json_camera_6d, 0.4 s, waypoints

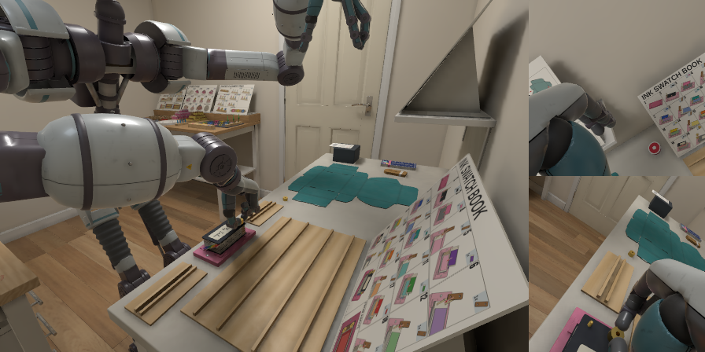R -59 129 685, 2 93 36, 54 -31 78, 2, tips 25 42 133, 27 73 135, 9 56 86. L 166 -337 639, 2 93 36, -84 -18 51, 119, tips 22 14 152, 30 -130 154, 6 -130 154. Base. Camera 412, -2 -93 -36
{"right": {"position": [-0.059, 0.129, 0.685], "rotation": [-0.840, -0.184, 0.510, 0.542, -0.312, 0.780], "gripper": 0.002, "thumb": [0.025, 0.042, 0.133], "index": [0.027, 0.073, 0.135], "middle": [0.009, 0.056, 0.086]}, "left": {"position": [0.166, -0.337, 0.639], "rotation": [-0.539, 0.310, -0.783, -0.842, -0.176, 0.510], "gripper": 0.119, "thumb": [0.022, 0.014, 0.152], "index": [0.030, -0.130, 0.154], "middle": [0.006, -0.130, 0.154]}, "base": [0.000, 0.000, 0.000]}

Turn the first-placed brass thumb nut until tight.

{"right": {"position": [-0.060, 0.129, 0.686], "rotation": [-0.840, -0.182, 0.510, 0.542, -0.313, 0.780], "gripper": 0.008, "thumb": [0.017, 0.039, 0.133], "index": [0.033, 0.076, 0.135], "middle": [0.009, 0.056, 0.086]}, "left": {"position": [0.166, -0.338, 0.639], "rotation": [-0.539, 0.310, -0.783, -0.842, -0.176, 0.510], "gripper": 0.119, "thumb": [0.022, 0.014, 0.152], "index": [0.030, -0.130, 0.154], "middle": [0.006, -0.130, 0.154]}, "base": [0.000, 0.000, 0.000]}
